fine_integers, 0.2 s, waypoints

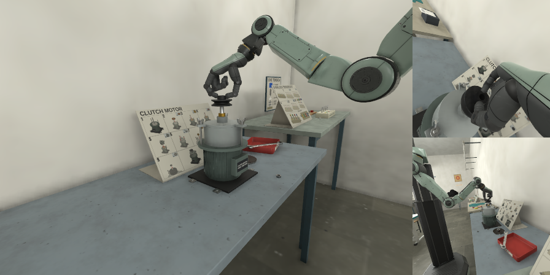R 240 620 302, -2 10 -99, -21 97 10, 14, tips 23 33 129, 23 77 131, 8 54 76, -14 52 68. Base. Camera -434 366 337, 88 42 -24, 42 -91 -4
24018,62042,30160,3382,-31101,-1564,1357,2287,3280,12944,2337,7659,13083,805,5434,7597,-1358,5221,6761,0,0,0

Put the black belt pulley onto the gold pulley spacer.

24020,62064,30141,3353,-31029,-1577,0,2271,4334,12549,2539,6526,12611,807,5356,7559,-1356,5229,6762,-12,-1,8
